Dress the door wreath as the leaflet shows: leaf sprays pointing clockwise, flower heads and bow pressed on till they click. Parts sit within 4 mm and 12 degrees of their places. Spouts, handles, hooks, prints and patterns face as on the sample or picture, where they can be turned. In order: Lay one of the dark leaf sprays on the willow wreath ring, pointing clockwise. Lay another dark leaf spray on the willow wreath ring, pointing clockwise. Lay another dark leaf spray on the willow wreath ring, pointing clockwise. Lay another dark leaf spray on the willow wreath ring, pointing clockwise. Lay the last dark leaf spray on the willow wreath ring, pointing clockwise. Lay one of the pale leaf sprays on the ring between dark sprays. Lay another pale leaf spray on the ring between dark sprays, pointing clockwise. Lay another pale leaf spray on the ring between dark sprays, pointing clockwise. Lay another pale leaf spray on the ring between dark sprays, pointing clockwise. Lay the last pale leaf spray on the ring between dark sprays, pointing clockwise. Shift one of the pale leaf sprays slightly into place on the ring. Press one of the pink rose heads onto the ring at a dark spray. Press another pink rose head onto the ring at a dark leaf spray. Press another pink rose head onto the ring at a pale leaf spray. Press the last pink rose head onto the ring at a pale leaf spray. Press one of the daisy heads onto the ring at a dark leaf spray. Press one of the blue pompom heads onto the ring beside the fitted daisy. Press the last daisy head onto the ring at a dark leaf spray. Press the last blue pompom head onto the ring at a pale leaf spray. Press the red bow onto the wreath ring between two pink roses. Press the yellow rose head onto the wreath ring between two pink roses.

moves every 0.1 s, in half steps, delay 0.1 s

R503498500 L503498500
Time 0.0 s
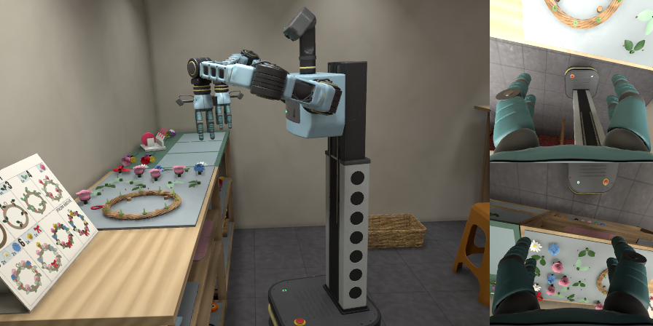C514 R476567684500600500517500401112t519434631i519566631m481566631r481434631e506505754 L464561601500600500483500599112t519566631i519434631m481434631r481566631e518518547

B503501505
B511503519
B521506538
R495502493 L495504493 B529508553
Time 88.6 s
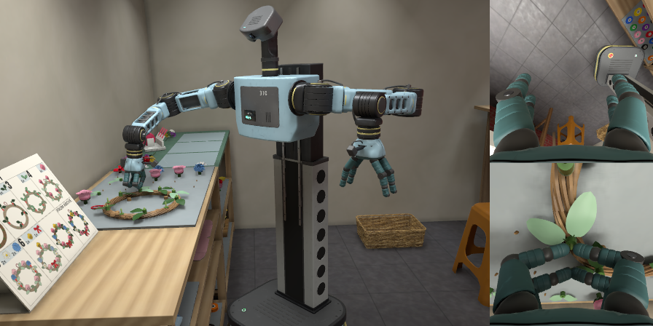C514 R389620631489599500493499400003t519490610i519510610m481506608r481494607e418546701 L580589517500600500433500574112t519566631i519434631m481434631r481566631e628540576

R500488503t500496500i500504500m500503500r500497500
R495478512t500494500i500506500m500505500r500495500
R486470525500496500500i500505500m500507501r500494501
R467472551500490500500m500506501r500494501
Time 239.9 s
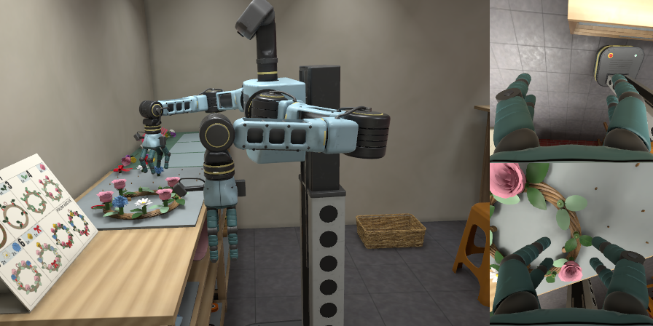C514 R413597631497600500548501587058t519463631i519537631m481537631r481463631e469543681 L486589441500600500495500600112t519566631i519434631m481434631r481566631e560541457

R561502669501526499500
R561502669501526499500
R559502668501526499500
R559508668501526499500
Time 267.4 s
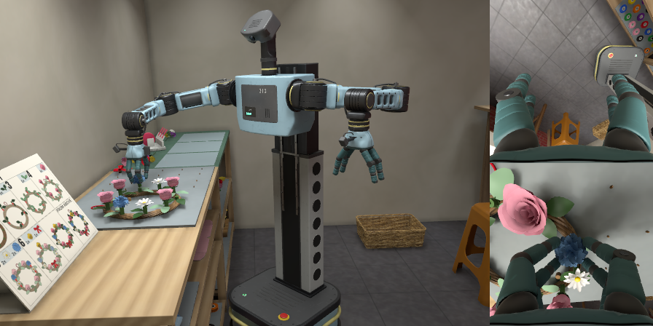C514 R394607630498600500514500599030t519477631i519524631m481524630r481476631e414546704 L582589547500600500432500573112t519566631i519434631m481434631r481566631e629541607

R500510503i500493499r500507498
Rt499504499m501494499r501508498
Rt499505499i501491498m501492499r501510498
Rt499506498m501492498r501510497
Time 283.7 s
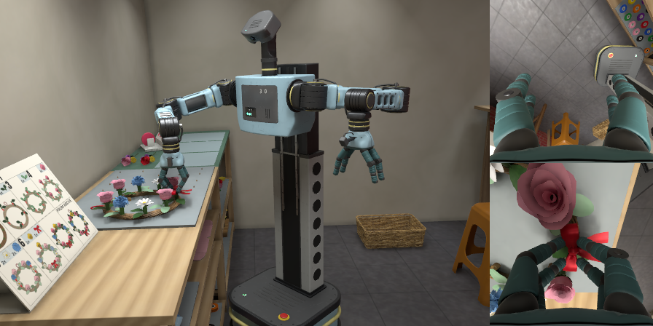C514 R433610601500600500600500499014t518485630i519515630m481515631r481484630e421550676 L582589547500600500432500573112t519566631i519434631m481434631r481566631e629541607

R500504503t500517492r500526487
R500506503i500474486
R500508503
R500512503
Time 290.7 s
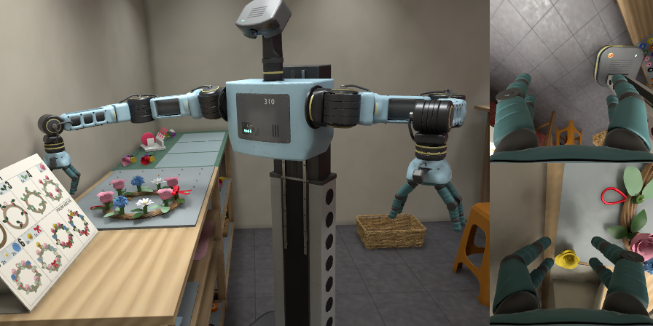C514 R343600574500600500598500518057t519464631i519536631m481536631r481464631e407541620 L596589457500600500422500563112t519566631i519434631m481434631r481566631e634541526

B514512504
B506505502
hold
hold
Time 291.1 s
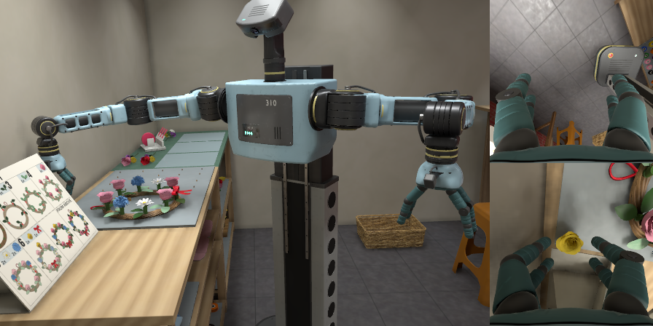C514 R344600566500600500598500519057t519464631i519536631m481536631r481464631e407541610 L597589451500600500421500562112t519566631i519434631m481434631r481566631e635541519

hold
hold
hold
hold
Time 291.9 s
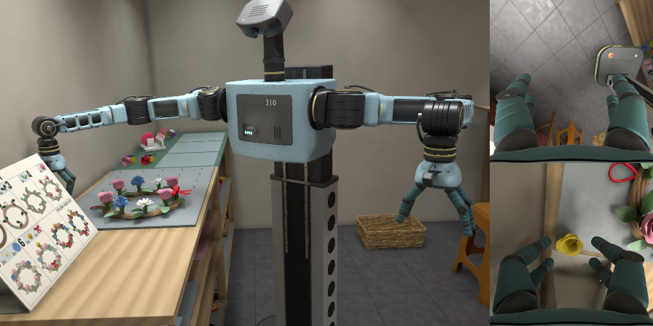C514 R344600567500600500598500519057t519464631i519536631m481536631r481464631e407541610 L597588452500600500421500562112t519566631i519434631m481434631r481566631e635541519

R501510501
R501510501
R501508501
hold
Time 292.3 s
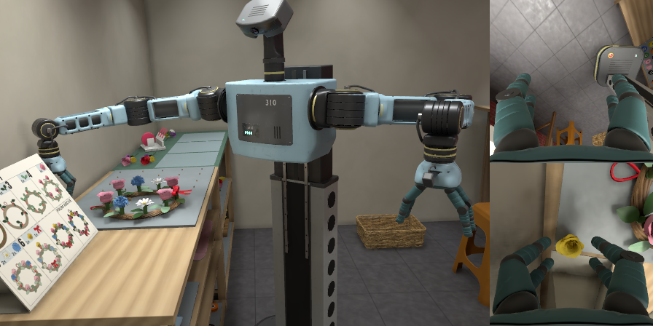C514 R343602567500600500598500519057t519464631i519536631m481536631r481464631e407541609 L597589452500600500421500562112t519566631i519434631m481434631r481566631e635541518

R501502501
hold
R501500501
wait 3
R502512491494502497500
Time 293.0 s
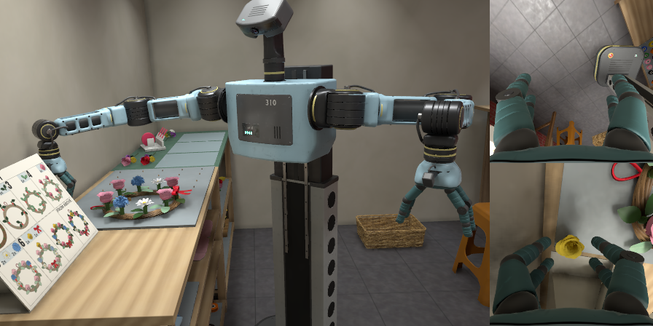C514 R343603567500600500598500519057t519464631i519536631m481536631r481464631e407542609 L597588452500600500421500562112t519566631i519434631m481434631r481566631e635541518

R500524482490502493500
R502538477490504493500
R500544479490502496500
R502544486
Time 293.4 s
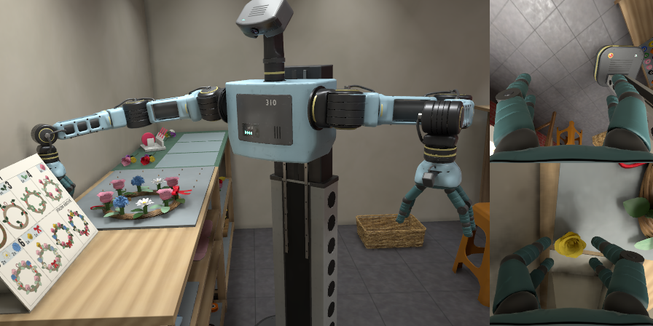C514 R343607564503600496598498517057t519464631i519536631m481536631r481464631e407543607 L597588452500600500421500562112t519566631i519434631m481434631r481566631e635541518

R501536493
R501524499
R501516501t500506500i500494500m500494500r500506500
R501508501t500512500i500488500m500488500r500512500
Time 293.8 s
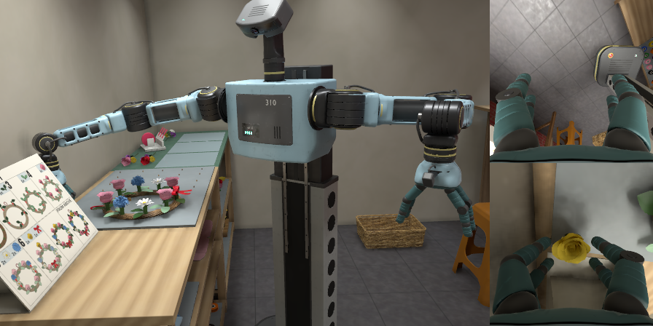C514 R343613562503600494598498517057t519464631i519536631m481536631r481464631e406545605 L597588452500600500421500562112t519566631i519434631m481434631r481566631e635541519

R501506501t500512500i500488500m500488500r500512500
Ri500492500m500492500r500508500
Rt500501500i500496499m500495499r500504499
Rr500504499
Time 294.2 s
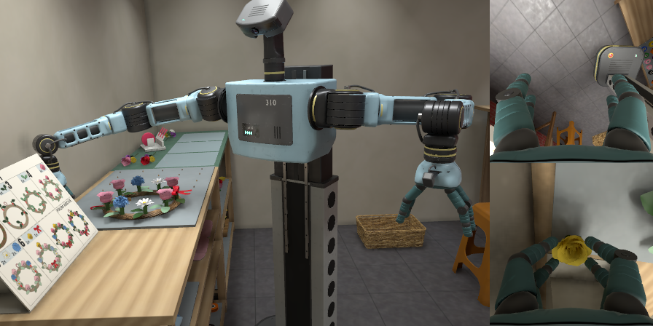C514 R343614562503600493598498517037t519474631i519527631m481529632r481472631e406546605 L597589452500600500421500562112t519566631i519434631m481434631r481566631e635541519

hold
Rt500501499i500498499
Ri500499500
hold
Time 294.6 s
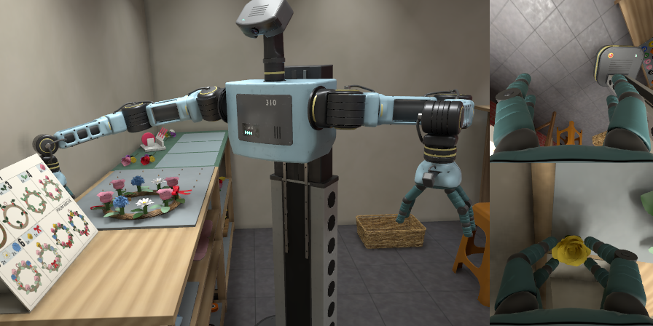C514 R343614562503600494598498517037t519473631i519526630m481528631r481472631e406546605 L597589452500600500421500562112t519566631i519434631m481434631r481566631e635541518

hold
Rm500497499r500503499
Ri500499500
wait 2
R501494501
R503484503m500496499
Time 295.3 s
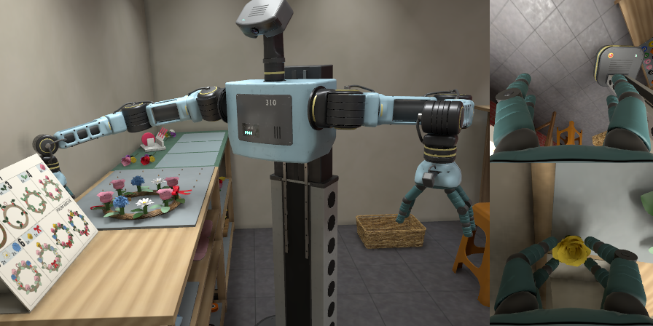C514 R343614562503600494598498517037t519473630i519527631m481528631r481472631e406546605 L597589452500600500421500562112t519566631i519434631m481434631r481566631e635541518

R506460508500494500500
R514438518500484500500
R527418535500460500500
R543410557500438500500m500497500
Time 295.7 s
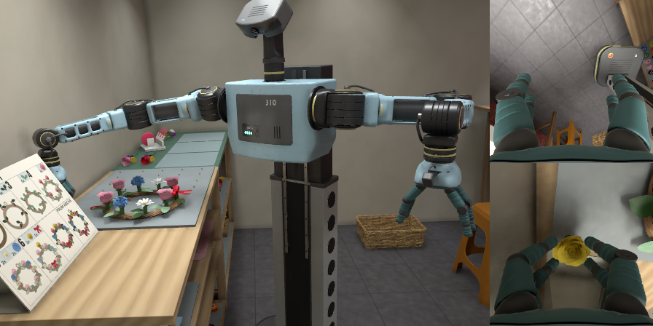C514 R344607564503600494598499522037t519473630i519526631m481527630r481472631e407544607 L597588452500600500421500562112t519566631i519434631m481434631r481566631e635541519

R558422576500416500500
R569440591501400499500
R576466598501390499500i500498499
R578482599500386497500
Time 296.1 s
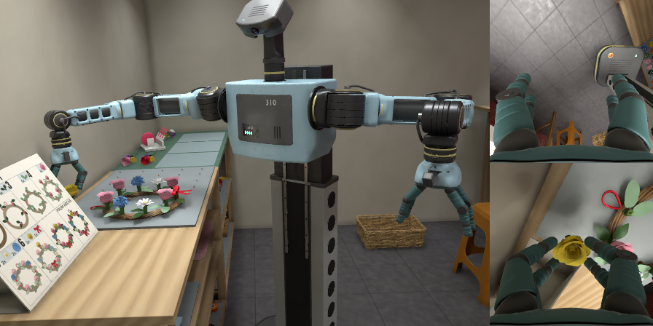C514 R353596576505600496577499563037t519473630i519526631m481528631r481472631e411539622 L597588452500600500421500562112t519566631i519434631m481434631r481566631e635541519

R578492599500386497500
R578496596500388497500i500499500
R570500587501400499500e563476570
R559500575501416499500
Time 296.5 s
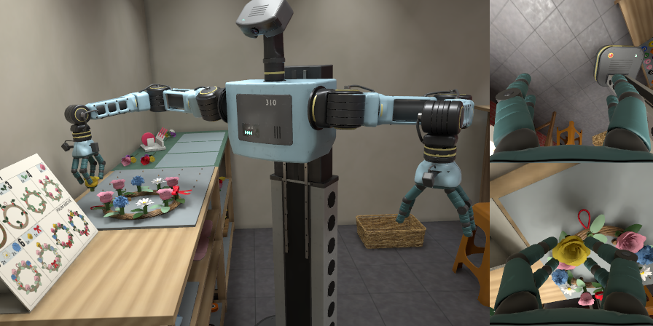C514 R366594592506600500525499597037t519473630i519526630m481527631r481472631e421533637 L597588452500600500421500562112t519566631i519434631m481434631r481566631e635541518

R543500551500440497500
R526500531500462497500
R514502515
hold
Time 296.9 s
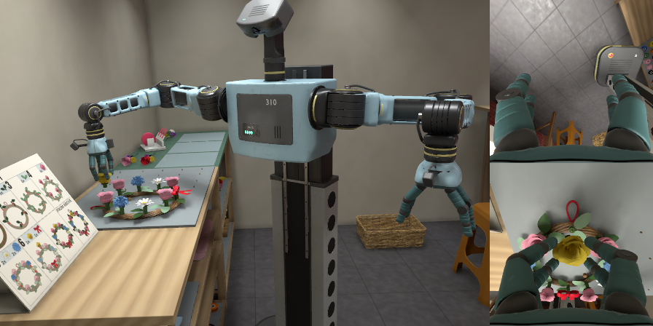C514 R372594600506600502492498600037t519473630i519526631m481527631r481472631e429531644 L597588452500600500421500562112t519566631i519434631m481434631r481566631e635540518

hold
hold
hold
R500500500
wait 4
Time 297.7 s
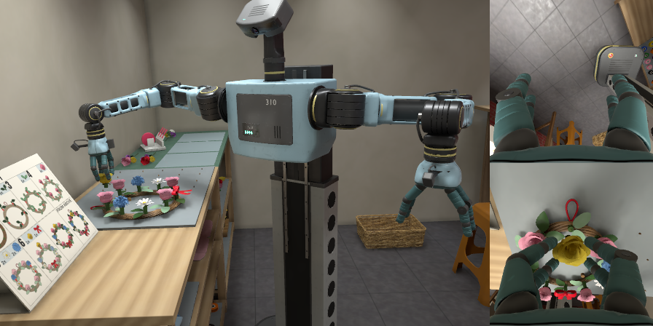C514 R373595601507600502490498599037t519473630i519526631m481527631r481472631e429530645 L597588452500600500421500562112t519566631i519434631m481434631r481566631e635540518

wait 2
R498510496
R497522495500498500500
R497536495
R497542497
R500536500
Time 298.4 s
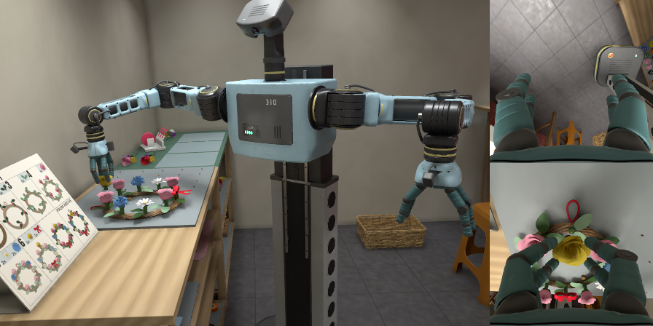C514 R372597600507600502489498599037t519473630i519526631m481528631r481472631e428531644 L597588452500600500421500562112t519566631i519434631m481434631r481566631e635540518

R500526500
R501518501m500496499r500504500
R500514500
R501510499
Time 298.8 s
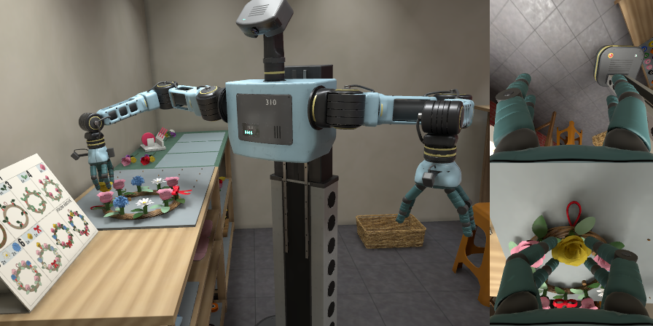C514 R372603600507600503489498599037t519473630i519526631m481528631r481472631e428531643 L597588452500600500421500562112t519566631i519434631m481434631r481566631e635540518

R501508499
R503506500
R501506501
hold
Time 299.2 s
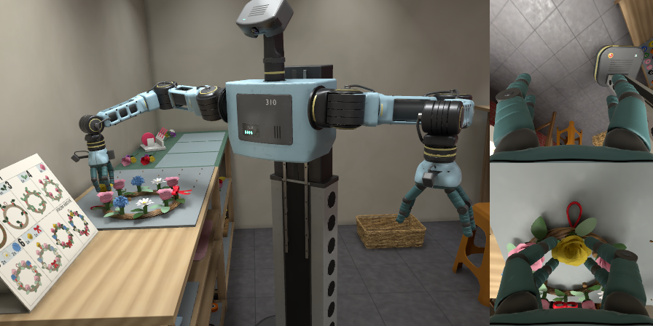C514 R372604600507600502489498599038t519473630i519526631m481528631r481472631e427531643 L597588452500600500421500562112t519566631i519434631m481434631r481566631e635540518

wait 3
R500500500i500499500m500497499r500503499
R500498500t500501500m500499500r500501500
Rt500499500i500501500m500501500r500499500
Rt500496500i500503500m500503500r500497500
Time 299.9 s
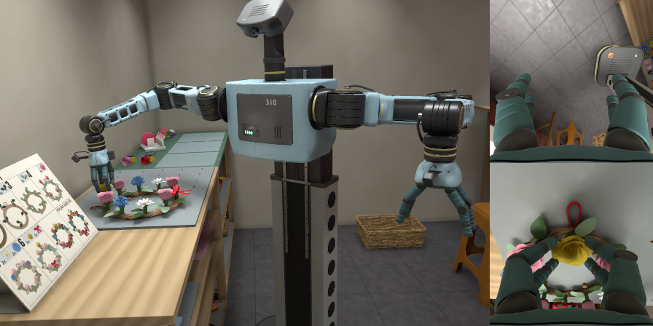C514 R372605600507600502489498599038t519473630i519527631m481528631r481471631e427531643 L597588452500600500421500562112t519566631i519434631m481434631r481566631e635540518

R501496499t500494500i500506500m500505500r500495500
R501494499t500492500i500509500m500507500r500493500
R500488500t500495500i500507500m500505500
R500482500t500497501i500504500r500497500
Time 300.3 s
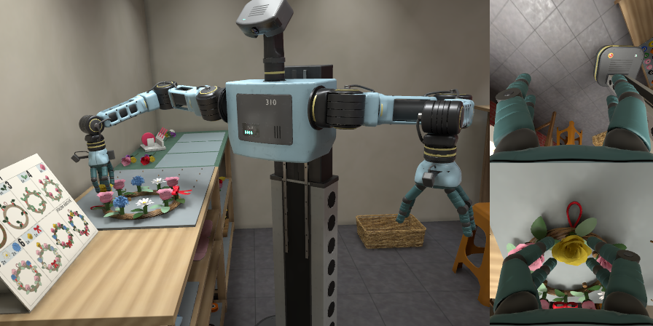C514 R372604600507600502489498599048t519467630i519531631m481532631r481467631e427531643 L597588452500600500421500562112t519566631i519434631m481434631r481566631e635540518

R500478500
R501474501t499506500i500494500m500494500r500506500
R503478500t499512500i500488500m500488500r500512500
R504484501501500499500t500512500m500488500r500512500
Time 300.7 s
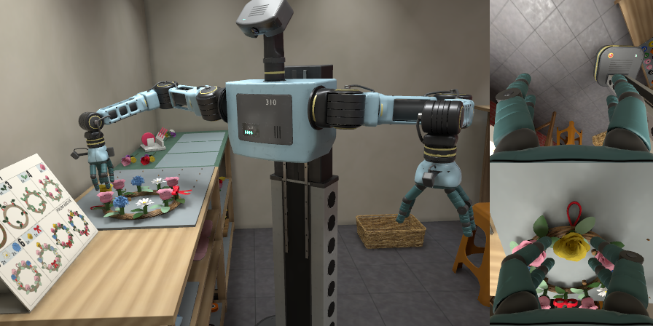C514 R372601600507600502489498599053t519465631i519534631m481535631r481465631e428531643 L597588452500600500421500562112t519566631i519434631m481434631r481566631e635540518

R507490501501500496500t500512500i500488500m500488500r500512500
R510496504501500493500t500512500i500488500m500488500r500512500
R513498504501500493500t500502499i500497499m500497499r500504499
R514500505501500493500t500504499i500494499m500494499r500507498
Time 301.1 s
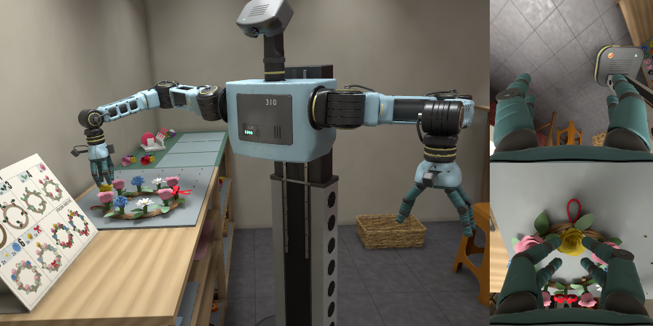C514 R373599600508600503489498599024t519480631i519521631m481521631r481479631e428531644 L597588452500600500421500562112t519566631i519434631m481434631r481566631e635540518

R514500505501500493500t500501500i500499500m500499500r500501500
R514502505501500490500t500505500i500494499m500494499r500506499
R512502505
R509500502t500499500i500500501m500499500r500501500
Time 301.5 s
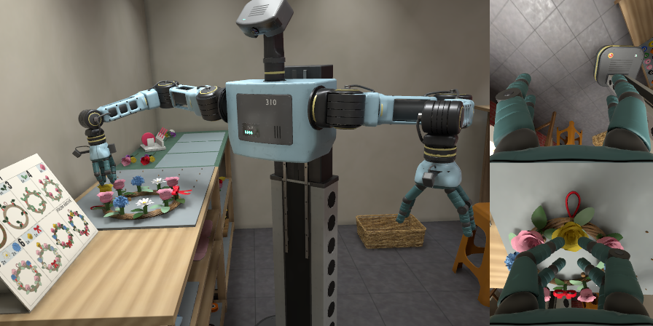C514 R375599600513599503489498599017t519484631i519517630m481517630r481483630e428530644 L597588452500600500421500562112t519566631i519434631m481434631r481566631e635540518

Rt500502499i500496499m500496499r500504499
Rt500500501i500500501m500500501r500500501
Rt500503499i500497499m500498499r500503499
Ri500497499m500498499r500503499
Rt500500501i500501501m500501501r500499501
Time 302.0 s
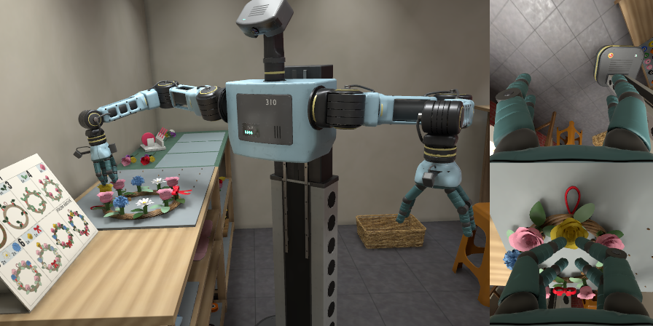C514 R376599601515599504489498599009t519487630i519512630m481512630r481488630e428530644 L597588452500600500421500562112t519566631i519434631m481434631r481566631e635540518

Rt500502500i500497500m500497500r500503500
Ri500498500r500502500
Rt500499500i500502501m500501501r500498501
R501502501499500499500i500503501m500503501
R503506503497500497500
R503508503496500499500
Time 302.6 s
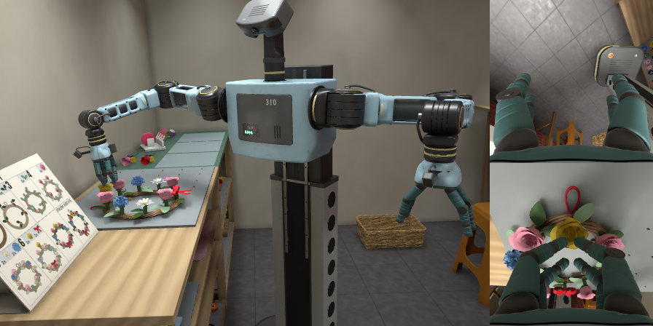C514 R376599601515599503489498599009t519487631i519512631m481512630r481488631e428530644 L597588452500600500421500562112t519566631i519434631m481434631r481566631e635540518

R501510501
R501510501
R500512500
R500514500
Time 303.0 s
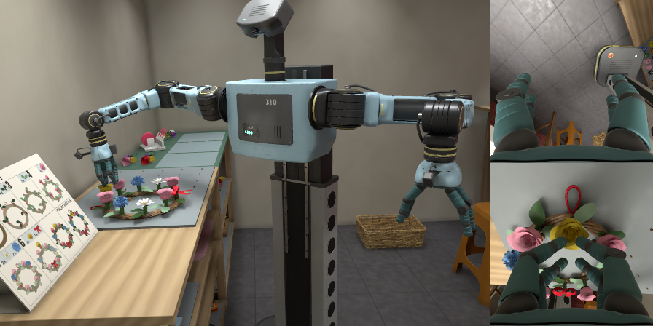C514 R376601601515599502489500599011t519486631i519514631m481514631r481486631e428530644 L597588452500600500421500562112t519566631i519434631m481434631r481566631e635540518

R500514500
R500516500t500499501
R500516500
hold
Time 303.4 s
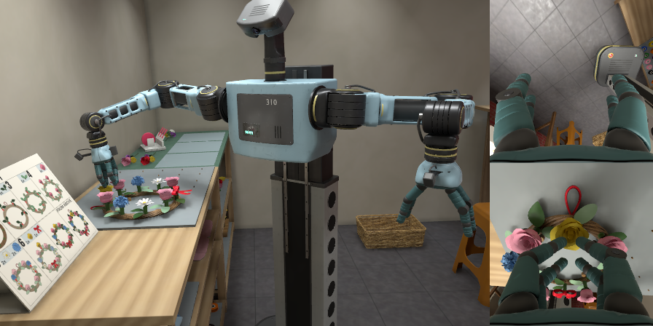C514 R376602601515599502489500599011t519486631i519514631m481514631r481486631e428530644 L598589452500600500421500562112t519566631i519434631m481434631r481566631e635540518

hold
Ri500500501
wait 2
R504502501501500499500t500485501i500514501m500512500r500488500
R511490499500500500500t500469500i500529500m500524500r500476500e512504511
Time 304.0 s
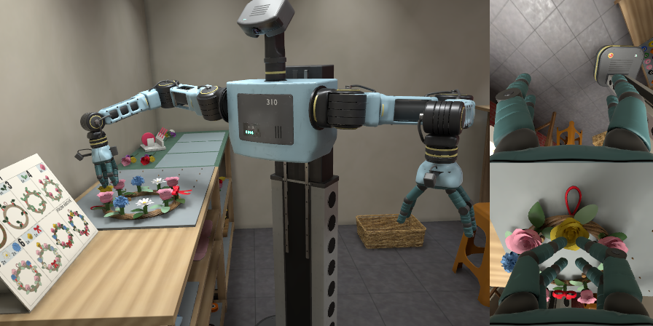C514 R376602601514599501489500599011t519487631i519514631m481514631r481486631e428530644 L598589452500600500421500562112t519566631i519434631m481434631r481566631e635540518

R525470499499500504500t500459498i500540498m500528500r500472500
R541448496498500509500t500471497i500526498
R562426497499500513500t500493499i500509499
R575412494499500516500t500506501i500498501
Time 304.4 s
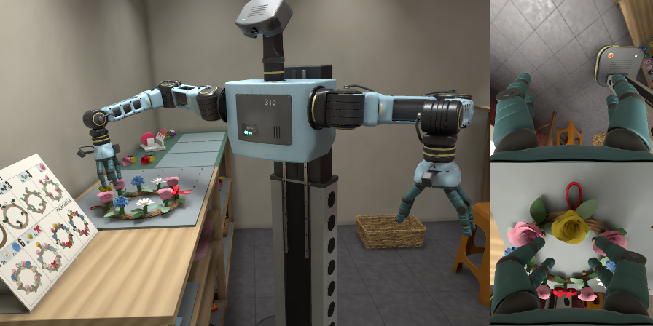C514 R379598601512599501489500599079t519450630i519545631m481538631r481462632e432530647 L597588452500600500421500562112t519566631i519434631m481434631r481566631e635540518

R575414494499500516500i500496501
R565424496498500514500t500505501
R545446497
R528466498499500504500i500499500
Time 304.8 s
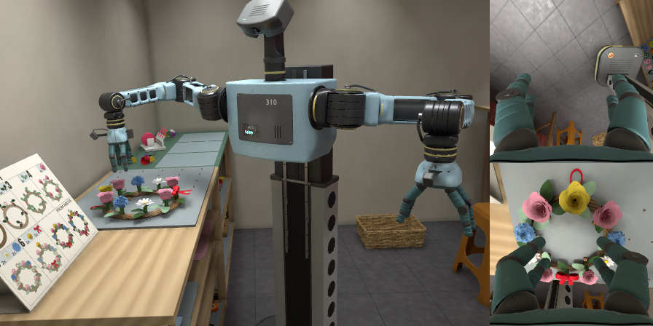C514 R392583600501600500489500599072t519456631i519544631m481543631r481457631e445526654 L597588452500600500421500562112t519566631i519434631m481434631r481566631e635540518

hold
hold
hold
hold
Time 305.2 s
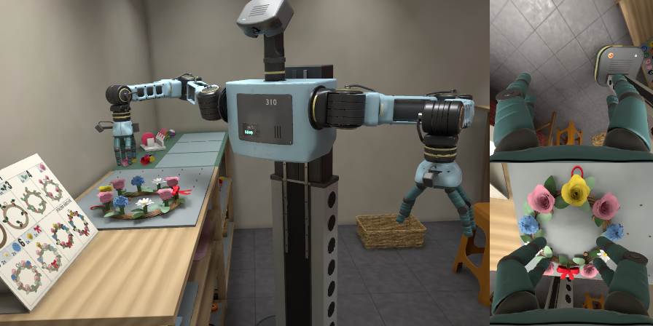C514 R394581600500600500489500599071t519457631i519543631m481543631r481457631e447526655 L597588452500600500421500562112t519566631i519434631m481434631r481566631e635540518

hold
hold
hold
hold
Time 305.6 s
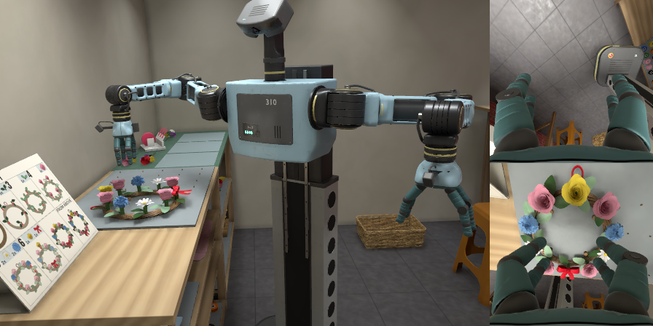C514 R394581600500600500489500599071t519457631i519543631m481543631r481457631e447526655 L597588452500600500421500562112t519566631i519434631m481434631r481566631e635540518

hold
hold
hold
hold
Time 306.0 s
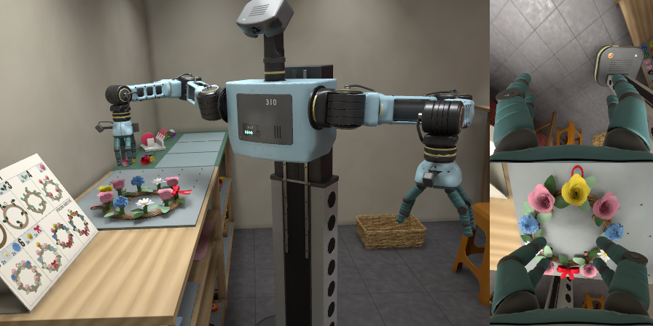C514 R394581600500600500489500599071t519457631i519543631m481543631r481457631e447526655 L597588452500600500421500562112t519566631i519434631m481434631r481566631e635540518

done
